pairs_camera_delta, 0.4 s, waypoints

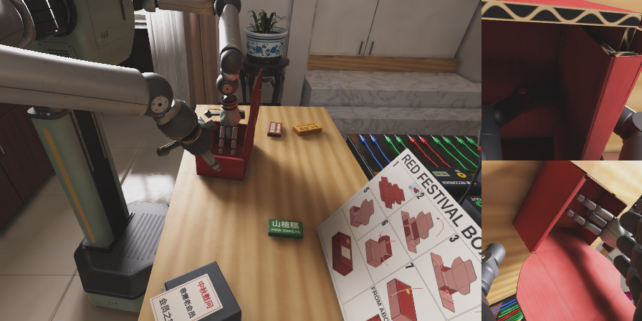R -96 -36 779, 14 19 97, -49 -84 24, 106, tips 0 -65 145, 23 60 147, 0 59 146, -23 59 147. L -31 -83 1104, 6 76 65, 18 -65 74, 5, tips 0 13 127, 23 -103 128, 0 -9 128, -23 -100 131. Base. Camera 586, 3 -81 -58

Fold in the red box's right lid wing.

R: position x=+5 y=+7 z=-25 rotation rx=+4.0 ry=+6.1 rz=-11.3 grip=-12 thumb thumb_x=+0 thumb_y=+6 thumb_z=-1 index index_x=+0 index_y=-6 index_z=+0 middle middle_x=+0 middle_y=-6 middle_z=+0 ring ring_x=+0 ring_y=-6 ring_z=+0 | L: position x=-1 y=+8 z=+9 rotation rx=+2.6 ry=+0.2 rz=-0.3 grip=-5 thumb thumb_x=+0 thumb_y=-12 thumb_z=-5 index index_x=+0 index_y=+6 index_z=+5 middle middle_x=+0 middle_y=+17 middle_z=-9 ring ring_x=+0 ring_y=+7 ring_z=+6 | base forward=+0 left=+0 turn_left=+0.0
